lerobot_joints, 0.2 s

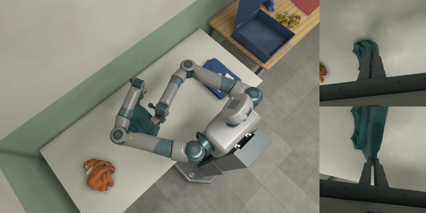R joints 83 -11 -88 102 81 -87 113, 385 240 1038, 0 15 -99, 1 -99 -15, 8. L joints 82 39 -82 103 80 -102 63, 608 242 1036, 0 15 -99, 1 -99 -15, 6. Torso joints 801. Base. Camera 88 472 2425, 26 -23 -94, -66 -75 -1
{"right_j1.pos": 83.4, "right_j2.pos": -11.4, "right_j3.pos": -87.6, "right_j4.pos": 102.0, "right_j5.pos": 80.8, "right_j6.pos": -87.0, "right_j7.pos": 112.6, "right_grip.pos": 6, "left_j1.pos": 82.1, "left_j2.pos": 39.1, "left_j3.pos": -81.9, "left_j4.pos": 102.6, "left_j5.pos": 80.2, "left_j6.pos": -102.0, "left_j7.pos": 62.7, "left_grip.pos": 5, "t1.pos": 801.3, "forward.pos": 0.0, "left.pos": 0.0, "turn_left.pos": 0.0}

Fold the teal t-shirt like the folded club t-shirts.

{"right_j1.pos": 87.3, "right_j2.pos": -14.6, "right_j3.pos": -82.6, "right_j4.pos": 98.1, "right_j5.pos": 86.2, "right_j6.pos": -93.2, "right_j7.pos": 111.9, "right_grip.pos": 5, "left_j1.pos": 87.5, "left_j2.pos": 41.5, "left_j3.pos": -81.4, "left_j4.pos": 102.7, "left_j5.pos": 86.6, "left_j6.pos": -101.9, "left_j7.pos": 61.2, "left_grip.pos": 6, "t1.pos": 805.0, "forward.pos": 0.0, "left.pos": 0.2, "turn_left.pos": 0.0}
